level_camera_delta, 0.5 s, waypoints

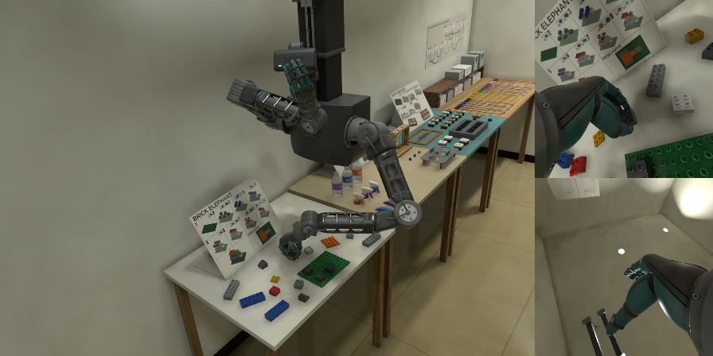R 36 259 1270, -37 -91 20, 10 -25 -96, 96, tips 15 -12 123, 21 106 124, 4 106 125, -13 107 122. L -7 1047 1375, 0 100 0, 83 0 -56, 27, tips 15 -25 124, 24 -66 125, 6 -68 125, -10 -41 61. Base. Camera 1862, -5 44 90, 99 11 0

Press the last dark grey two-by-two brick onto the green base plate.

R500500500t500500500 L595499481500516500485t502482495i499510497m499509497r500499496 B500500500
